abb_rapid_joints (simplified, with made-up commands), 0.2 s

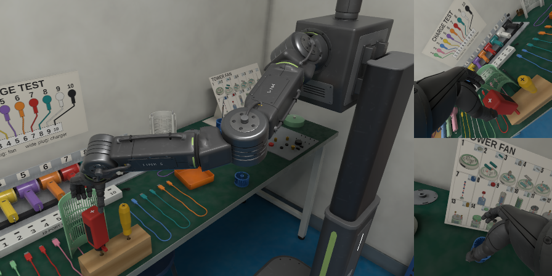R joints 20 43 -36 76 48 -31 37, 557 -300 908, 9 40 -91, 97 -24 0, 74, tips 13 -5 104, 20 82 105, 5 83 105, -9 34 56, -18 32 50. L joints 135 119 -130 67 98 -56 -57, 280 707 1053, -1 9 -100, -100 4 1, 61, tips 13 -3 104, 18 -76 105, 4 -76 106, -10 -76 102, -23 -75 92. Torso joints 916. Base. Camera -360 953 1582, 62 -62 -48, -70 -72 2
T_ROB_R: MoveAbsJ [19.6,43.3,-35.9,75.7,48.4,-31.2,36.7], v10, fine, tool0;
T_ROB_R: g_MoveTo 74.5;
T_ROB_R: Set_thumb [13.0,-4.6,104.4];
T_ROB_R: Set_index [20.2,82.4,105.3];
T_ROB_R: Set_middle [5.5,82.6,105.3];
T_ROB_R: Set_ring [-8.5,33.9,55.8];
T_ROB_R: Set_little [-18.3,32.4,50.4];
T_ROB_L: MoveAbsJ [134.5,118.7,-129.6,67.4,97.9,-56.5,-56.7], v10, fine, tool0;
T_ROB_L: g_MoveTo 60.8;
T_ROB_L: Set_thumb [12.7,-2.6,104.4];
T_ROB_L: Set_index [17.5,-75.8,105.5];
T_ROB_L: Set_middle [3.6,-76.2,105.7];
T_ROB_L: Set_ring [-10.3,-76.4,102.5];
T_ROB_L: Set_little [-22.8,-75.5,91.5];
Set_torso [916.3];
Set_base [0.0,0.0,0.0];

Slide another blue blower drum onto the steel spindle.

T_ROB_R: MoveAbsJ [19.8,41.4,-36.4,67.4,50.8,-25.8,33.3], v200, fine, tool0;
T_ROB_R: g_MoveTo 74.7;
T_ROB_R: Set_thumb [13.0,-4.5,104.4];
T_ROB_R: Set_index [20.2,82.5,105.2];
T_ROB_R: Set_middle [5.4,83.1,105.3];
T_ROB_R: Set_ring [-8.6,34.0,55.8];
T_ROB_R: Set_little [-18.1,32.4,50.5];
T_ROB_L: MoveAbsJ [134.6,118.6,-129.8,67.3,97.9,-56.5,-56.7], v10, fine, tool0;
T_ROB_L: Set_thumb [13.2,-2.5,104.5];
T_ROB_L: Set_index [18.0,-75.6,105.5];
T_ROB_L: Set_middle [3.7,-77.0,105.7];
T_ROB_L: Set_ring [-10.2,-76.6,102.5];
T_ROB_L: Set_little [-22.8,-77.2,90.6];
Set_base [-0.1,0.1,0.0];
